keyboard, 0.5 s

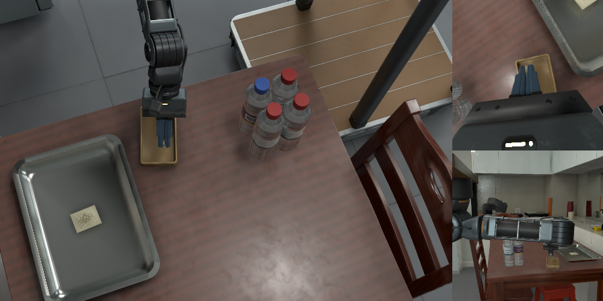R -43 1376 563, 0 81 -58, -100 -1 -1, 5. Camera 2198, 7 93 37, 100 -7 0

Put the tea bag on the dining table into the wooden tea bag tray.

> a12 f30 s9 e1
